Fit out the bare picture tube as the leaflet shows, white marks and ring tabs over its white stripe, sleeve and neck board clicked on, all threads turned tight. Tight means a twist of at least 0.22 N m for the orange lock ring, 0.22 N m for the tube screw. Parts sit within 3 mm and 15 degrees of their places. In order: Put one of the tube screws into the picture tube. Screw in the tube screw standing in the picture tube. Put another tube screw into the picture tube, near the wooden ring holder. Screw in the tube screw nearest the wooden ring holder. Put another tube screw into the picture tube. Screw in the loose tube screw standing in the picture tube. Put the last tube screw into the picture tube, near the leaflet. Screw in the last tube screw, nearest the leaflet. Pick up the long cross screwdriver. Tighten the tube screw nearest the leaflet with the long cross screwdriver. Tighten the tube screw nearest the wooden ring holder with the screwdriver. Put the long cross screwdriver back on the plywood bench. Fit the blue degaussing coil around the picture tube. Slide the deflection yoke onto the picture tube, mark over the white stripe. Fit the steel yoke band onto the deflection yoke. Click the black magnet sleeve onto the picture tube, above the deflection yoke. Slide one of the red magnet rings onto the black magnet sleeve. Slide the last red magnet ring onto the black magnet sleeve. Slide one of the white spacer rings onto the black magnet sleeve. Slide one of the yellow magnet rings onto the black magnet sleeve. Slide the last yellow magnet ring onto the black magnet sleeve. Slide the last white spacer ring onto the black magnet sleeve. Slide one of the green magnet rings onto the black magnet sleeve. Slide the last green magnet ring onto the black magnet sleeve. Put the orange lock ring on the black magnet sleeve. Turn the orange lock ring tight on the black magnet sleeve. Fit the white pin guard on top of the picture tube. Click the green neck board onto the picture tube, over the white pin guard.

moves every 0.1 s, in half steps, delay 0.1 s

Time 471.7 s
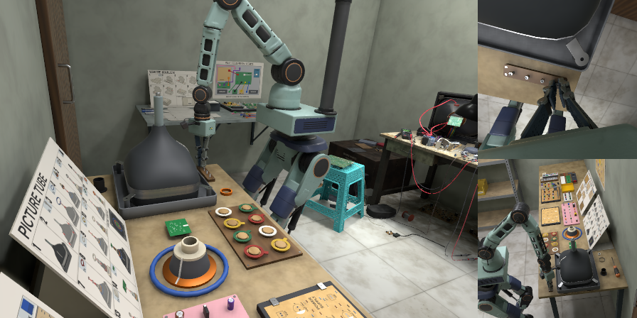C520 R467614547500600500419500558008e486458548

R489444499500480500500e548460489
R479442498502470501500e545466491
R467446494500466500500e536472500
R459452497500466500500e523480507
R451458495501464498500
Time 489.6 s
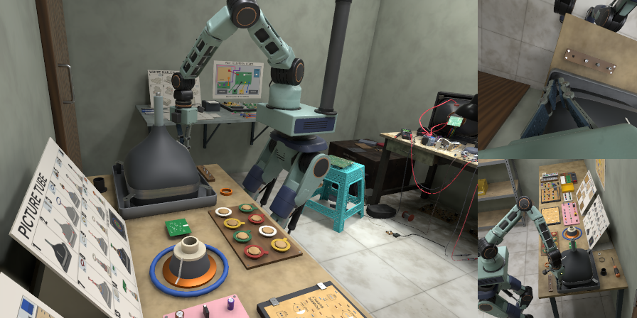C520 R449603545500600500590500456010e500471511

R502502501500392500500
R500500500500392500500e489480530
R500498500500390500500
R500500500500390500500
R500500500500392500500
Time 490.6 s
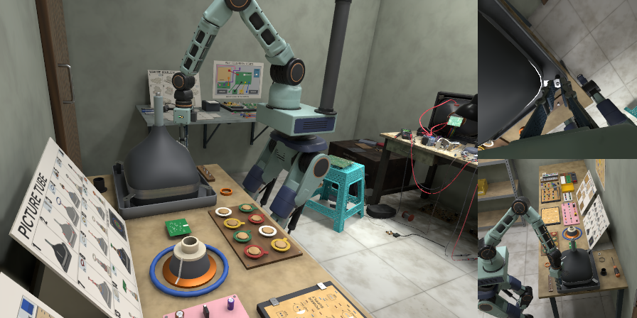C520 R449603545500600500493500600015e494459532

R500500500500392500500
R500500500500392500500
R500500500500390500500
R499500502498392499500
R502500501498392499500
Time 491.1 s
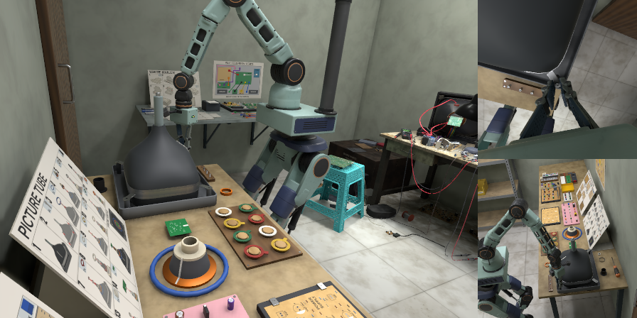C520 R449603545500600500410500544015e491456543

R500500500500390500500e493496532
R500500500500392500500
R500500500500392500500
R499498502500392500500
R500500500500392500500
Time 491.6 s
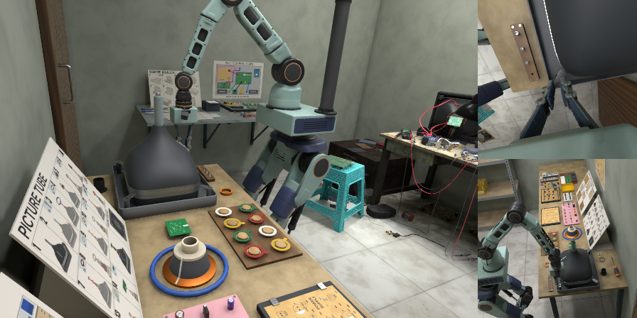C520 R449603545500600500417500444015e488455553

R500500500498408499492
R500500500498484499500e498500504
R500500500500566500500
R501500498502606501500
R501500498500612500500
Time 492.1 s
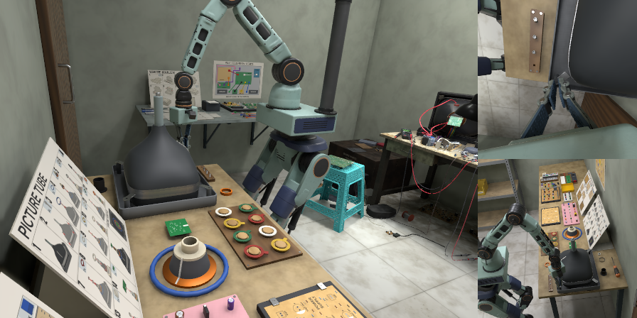C520 R449603545500600500426500432008e487455556

R501500498500610500497
R501500498500612500500
R499500497502610501500
R499500497501610498500e513508453
R499500497500610500500
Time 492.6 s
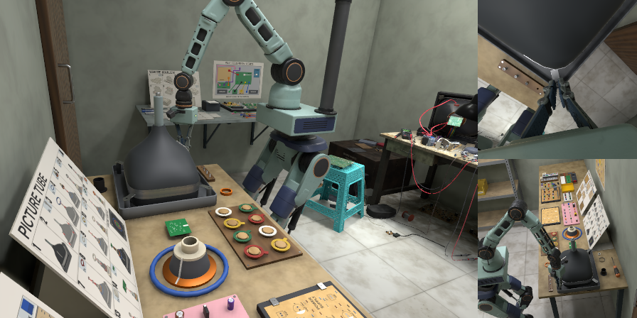C520 R449603545500600500405500531007e490455547

R499500497502610501500
R499500497502610501500
R499500497500608500500
R498500499500608500500
R498500499500610500500
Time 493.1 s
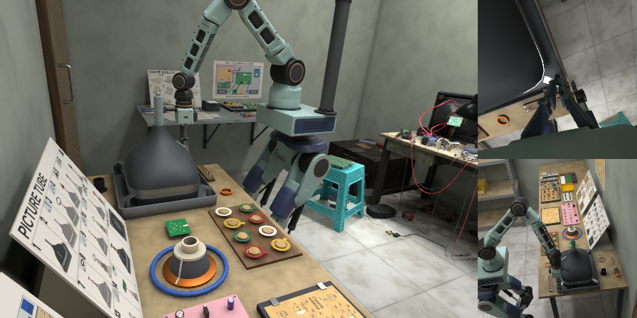C520 R449603545500600500479500598007e493457536

R498500499502610501500e514518451
R498500499502608501500
R498500499502608501500
R498500499500608500500
R498500499500608500500e515524458
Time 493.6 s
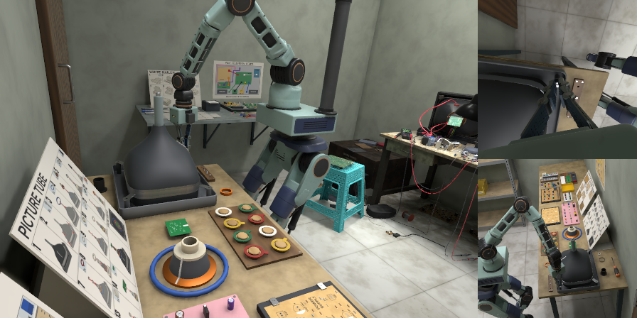C520 R449603545500600500575500567007e496462524

R498500499502608501500
R500500500502610501500
R500500500502608501500
R500500500502610501500
R500500500500602500500e510528467
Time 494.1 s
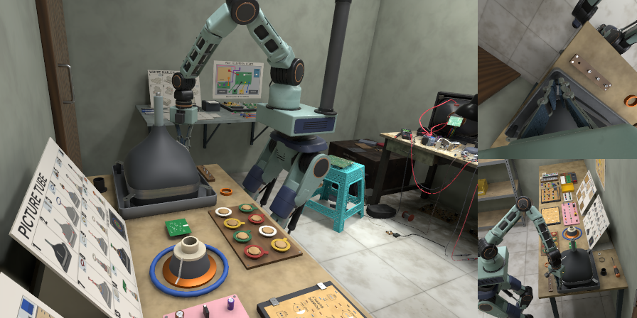C520 R449603545500600500595500469007e500468514

R500500500500562500500
hold
R500500500500504500500
hold
hold
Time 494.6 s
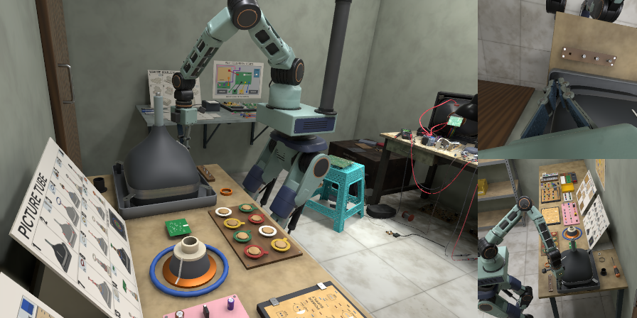C520 R449603545500600500576500435007e501472509

R500500500500452500507
R500500500500406500500
R500500500500392500500
R500502500500390500500
R500500500500390500500e490478533
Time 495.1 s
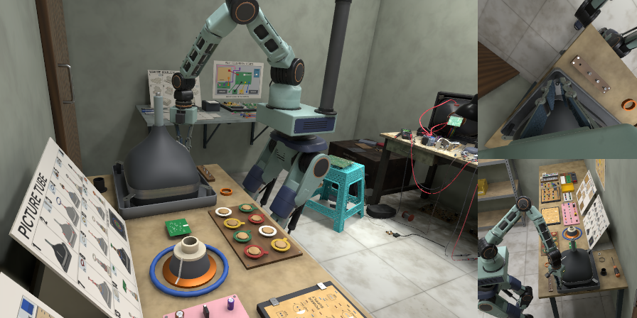C520 R449603545500600500600500496015e499468514

R502498501500392500500
R502500501498392499500
R500500500498390499500
R498500499500390500500e487482534
R500500500500392500500
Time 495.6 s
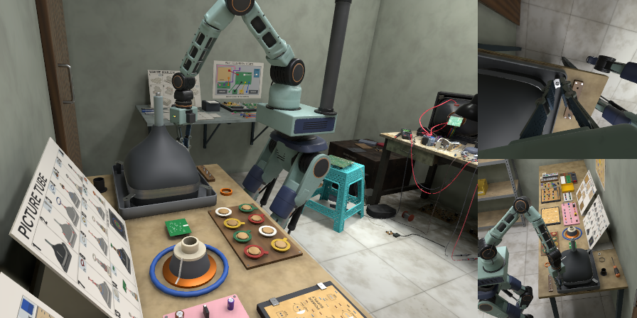C520 R449603545500600500553500585015e496462525

R500500500500392500500
R500498500500392500500
R500498500498392499500e490488538
R500500500498392499500
R502502501500392500500
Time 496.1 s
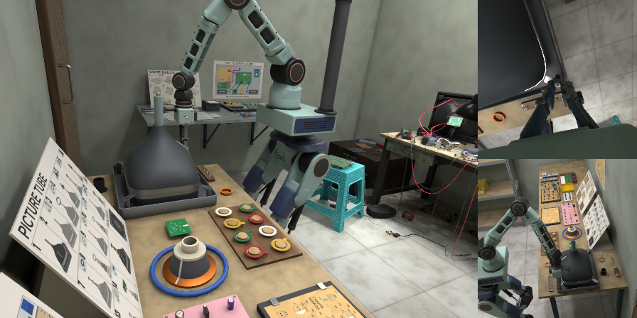C520 R449603545500600500453500588015e493457535

R500500500500392500500
R500498500500390500500
R499500502500392500500
R502500501498392499500
R500500500498392499500
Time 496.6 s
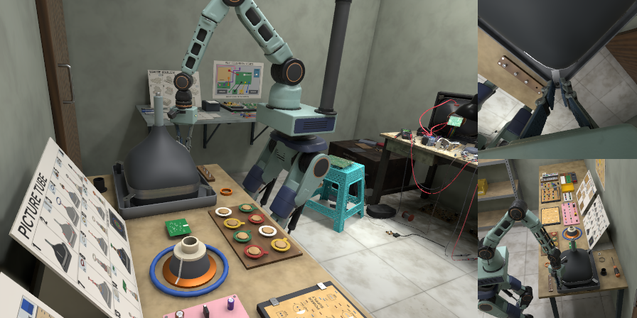C520 R449603545500600500400500504015e490455546

R499500502500392500500e493498532
R500500500500392500500
R500500500500390500500
R499500502500408500492
R500500500500486500500
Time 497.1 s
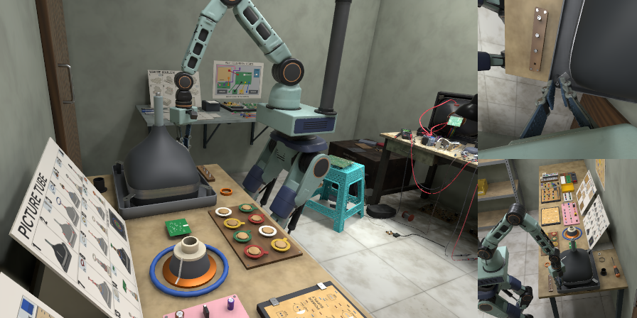C520 R449603545500600501446500416015e487455557

R501500498500568500500
R500500500500604500500e510498462
R501500498500610500500
R501500498500610500497
R501500498500608500500
